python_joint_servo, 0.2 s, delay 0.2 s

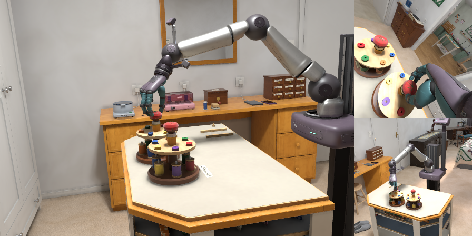R joints 30 46 29 62 8 49 -51, 707 -73 191, 0 0 -100, 83 56 1, 36, tips 14 20 124, 24 71 125, 6 72 125, -10 42 60, -21 41 54. Torso joints 663. Base. Camera 852 1077 432, -19 -96 -23, -98 20 -5
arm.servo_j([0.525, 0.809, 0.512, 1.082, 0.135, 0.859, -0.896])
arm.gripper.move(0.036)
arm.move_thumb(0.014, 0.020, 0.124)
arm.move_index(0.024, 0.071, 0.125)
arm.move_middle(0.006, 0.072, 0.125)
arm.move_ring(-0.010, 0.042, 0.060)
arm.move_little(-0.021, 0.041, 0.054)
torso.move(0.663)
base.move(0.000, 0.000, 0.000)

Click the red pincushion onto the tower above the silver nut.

arm.servo_j([0.524, 0.805, 0.511, 1.078, 0.135, 0.873, -0.890])
arm.gripper.move(0.021)
arm.move_thumb(0.017, 0.046, 0.117)
arm.move_index(0.023, 0.059, 0.123)
arm.move_middle(0.006, 0.059, 0.121)
arm.move_ring(-0.010, 0.042, 0.059)
arm.move_little(-0.021, 0.041, 0.053)
